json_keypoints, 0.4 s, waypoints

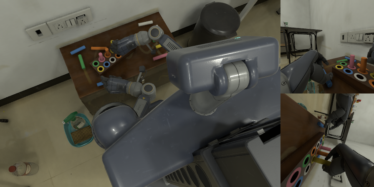R 547 52 485, 73 45 -51, -50 87 5, 6, tips 15 31 124, 16 60 126, 7 44 67, -10 42 60, -22 41 54. L 416 146 452, 75 24 -62, -12 -87 -49, 17, tips 15 -25 125, 15 -70 126, 6 -44 74, -10 -40 66, -21 -39 60. Base. Camera -32 219 1479, 28 -17 -95, -43 -90 4
{"right": {"points": [459.1, -2.3, 546.3, 553.7, 40.4, 484.6, 540.5, 63.2, 485.9], "thumb": [15.1, 30.6, 124.3], "index": [15.9, 59.6, 126.0], "middle": [6.8, 44.3, 67.1], "ring": [-10.0, 41.6, 60.0], "little": [-21.7, 40.6, 54.2]}, "left": {"points": [325.9, 117.1, 526.6, 413.4, 130.4, 443.5, 417.8, 162.4, 461.5], "thumb": [14.9, -24.7, 124.5], "index": [15.1, -69.6, 125.8], "middle": [6.2, -43.7, 74.1], "ring": [-9.9, -40.1, 65.9], "little": [-21.4, -39.0, 59.7]}, "base": [0.0, 0.0, 0.000]}

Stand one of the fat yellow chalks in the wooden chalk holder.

{"right": {"points": [458.3, -2.4, 538.5, 551.3, 43.0, 477.0, 541.3, 60.3, 478.0], "thumb": [15.0, 36.0, 123.0], "index": [16.6, 54.0, 124.5], "middle": [6.3, 44.2, 66.6], "ring": [-10.1, 41.5, 59.7], "little": [-21.7, 41.4, 52.6]}, "left": {"points": [326.3, 117.1, 528.0, 413.4, 130.0, 444.4, 417.9, 162.0, 462.2], "thumb": [15.2, -25.1, 124.5], "index": [15.0, -69.5, 125.8], "middle": [6.1, -43.0, 73.7], "ring": [-9.9, -40.1, 65.7], "little": [-21.2, -39.1, 59.7]}, "base": [0.4, 0.3, 0.000]}
